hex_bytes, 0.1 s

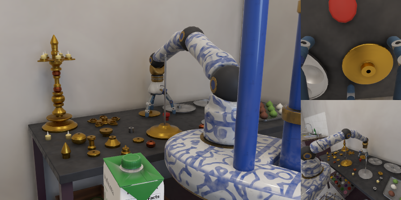R 36 421 1497, 1 100 -1, -99 2 17, 142, tips 0 -80 147, 69 40 147, -69 40 146. Base. Camera 443, 0 24 97, 100 0 0

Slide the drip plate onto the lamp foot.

7FF80381480080080021280083A8007D07E38018387E3801800800800
